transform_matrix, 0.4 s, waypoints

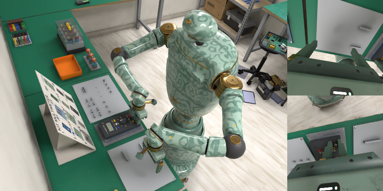R 416 15 862, 0 0 -100, 1 100 0, 19. L 497 278 927, 0 0 -100, -4 -100 0, 110. Base. Camera 880 688 1953, -40 -55 -73, -85 52 8
right matrix: -1.000 0.005 -0.001 0.416 0.005 1.000 0.000 0.015 0.001 0.000 -1.000 0.862; gripper: 0.019
left matrix: 0.999 -0.041 -0.004 0.497 -0.041 -0.999 -0.001 0.278 -0.003 0.001 -1.000 0.927; gripper: 0.110
base: 0.000 0.000 0.000

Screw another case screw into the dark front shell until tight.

right matrix: -0.994 0.109 0.003 0.416 0.109 0.994 -0.004 0.015 -0.004 -0.004 -1.000 0.862; gripper: 0.000
left matrix: 0.999 -0.033 0.003 0.497 -0.033 -0.999 0.001 0.278 0.003 -0.001 -1.000 0.927
